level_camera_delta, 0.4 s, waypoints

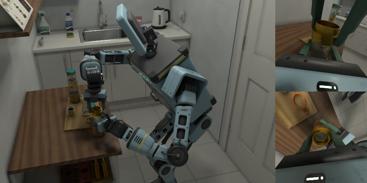R -236 777 1240, -1 100 1, 100 1 -7, 63. L -243 831 1248, -65 15 74, 75 1 66, 58. Base. Camera 939, -1 47 88, 100 2 0

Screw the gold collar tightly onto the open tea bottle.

R499506499498500500489 L501505499499500499489
